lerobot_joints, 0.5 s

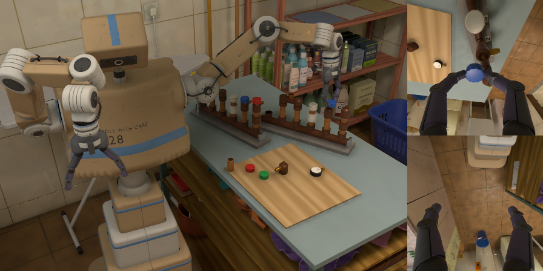R joints 149 3 -121 77 -84 60 61, 383 -144 1116, 0 0 -100, 0 100 0, 126, tips 0 -74 146, 0 74 147. L joints 14 129 -65 60 -48 60 -6, 99 778 1005, 16 5 -99, -38 92 -2, 27, tips 0 22 144, 0 -22 145. Torso joints 425. Base. Camera 1363 -180 1826, -80 28 -53, 35 94 -4
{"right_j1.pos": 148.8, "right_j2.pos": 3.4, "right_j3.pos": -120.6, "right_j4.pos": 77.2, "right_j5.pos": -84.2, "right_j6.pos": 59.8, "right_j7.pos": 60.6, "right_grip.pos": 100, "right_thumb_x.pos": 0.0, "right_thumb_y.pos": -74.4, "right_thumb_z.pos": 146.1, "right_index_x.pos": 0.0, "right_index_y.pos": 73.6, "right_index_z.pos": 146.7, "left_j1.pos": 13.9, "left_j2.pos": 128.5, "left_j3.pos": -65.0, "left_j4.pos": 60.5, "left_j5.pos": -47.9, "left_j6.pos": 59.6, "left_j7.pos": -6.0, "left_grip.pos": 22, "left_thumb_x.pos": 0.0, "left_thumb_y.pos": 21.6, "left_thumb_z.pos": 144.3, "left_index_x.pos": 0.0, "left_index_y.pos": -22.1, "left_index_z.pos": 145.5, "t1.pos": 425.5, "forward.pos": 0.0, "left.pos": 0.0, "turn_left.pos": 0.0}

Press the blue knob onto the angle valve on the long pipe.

{"right_j1.pos": 148.8, "right_j2.pos": 3.4, "right_j3.pos": -120.7, "right_j4.pos": 77.2, "right_j5.pos": -84.2, "right_j6.pos": 59.7, "right_j7.pos": 60.6, "right_grip.pos": 100, "right_thumb_x.pos": 0.0, "right_thumb_y.pos": -74.4, "right_thumb_z.pos": 146.1, "right_index_x.pos": 0.0, "right_index_y.pos": 73.6, "right_index_z.pos": 146.8, "left_j1.pos": 14.6, "left_j2.pos": 126.4, "left_j3.pos": -70.7, "left_j4.pos": 55.9, "left_j5.pos": -45.1, "left_j6.pos": 63.1, "left_j7.pos": -10.6, "left_grip.pos": 10, "left_thumb_x.pos": 0.0, "left_thumb_y.pos": -18.9, "left_thumb_z.pos": 119.1, "left_index_x.pos": 0.0, "left_index_y.pos": 34.0, "left_index_z.pos": 101.5, "t1.pos": 425.5, "forward.pos": 0.0, "left.pos": 0.0, "turn_left.pos": 0.0}
